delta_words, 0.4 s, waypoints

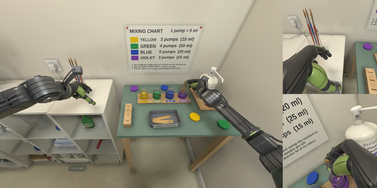R 291 457 587, -59 46 66, 71 -10 70, 0, tips 14 40 124, 23 53 124, 6 51 125, -10 43 56, -22 42 51. L -245 384 394, 40 89 23, 51 0 -86, 80, tips 15 1 124, 24 -94 125, 6 -94 125, -10 -40 66, -21 -39 60. Base. Head 0 43. Camera 578, 0 68 73, 100 0 0

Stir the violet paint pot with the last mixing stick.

R near 18 tipaway 0t500512495i499495498m499493496r501499500l500500500 L left 1 tipaway 0 open 1t500500500i500500500m500500500r500500500l500500499 B500500500
